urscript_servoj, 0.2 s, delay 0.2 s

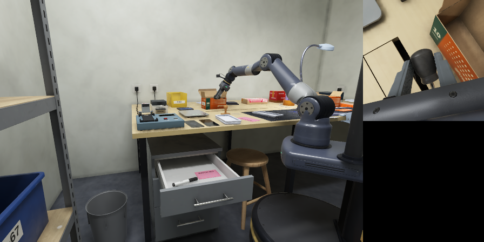R joints 39 56 35 -154 -67 -76, 665 -371 374, 54 9 -84, 47 -86 21, 36. Torso joints 307. Camera 177 1036 505, 49 -84 -22, -87 -50 -1
servoj([0.6802, 0.9842, 0.6100, -2.6805, -1.1768, -1.3340])
rq_move(172)
set_torso([0.307])

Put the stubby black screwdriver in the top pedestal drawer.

servoj([0.6745, 0.9611, 0.6466, -2.6760, -1.1727, -1.3449])
rq_move(252)
